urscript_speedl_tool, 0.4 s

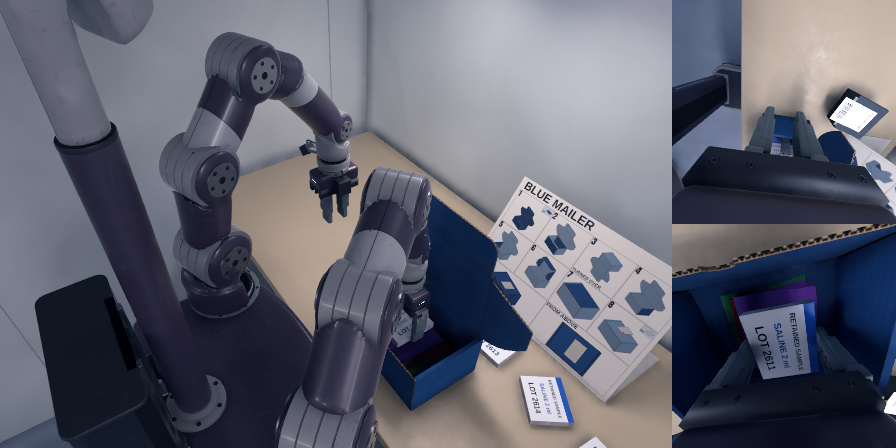R 128 876 676, 0 100 -2, -53 1 85, 83. L -21 705 850, -1 100 -1, 85 1 52, 28. Base. Camera 951, -2 66 75, 100 3 0

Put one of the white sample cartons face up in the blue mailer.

speedl(in_tool([-0.001, 0.000, 0.037, 0.00, 0.00, 0.00]), a=5) # right
rq_move(37) # right
speedl(in_tool([0.000, 0.000, 0.000, 0.00, 0.00, 0.00]), a=5) # left
rq_move(179) # left
set_base([0.000, 0.000, 0.000])
